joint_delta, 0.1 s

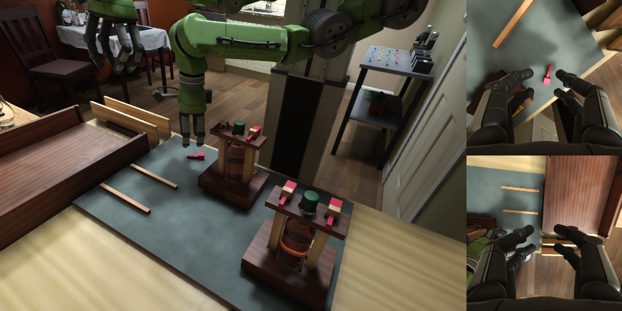R joints 15 -28 97 50 52 -138 121, 488 -306 1106, 16 -5 -99, 10 -99 7, 31, tips 18 -23 146, 18 23 146, -18 24 146, -18 -23 146. L joints -47 3 51 40 147 112 -125, 403 -168 920, -1 -7 -100, -71 -70 5, 35, tips 18 25 146, 18 -25 147, -18 -25 147, -18 26 147. Torso joints 836. Base. Camera 853 196 1281, -72 -37 -59, -49 87 6

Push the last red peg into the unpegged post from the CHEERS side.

R514499500518496509575500t500499500i500500500m500500500r500500500 L477468519500477508432500t500500500i500500500m500500500r500500500 B500500500
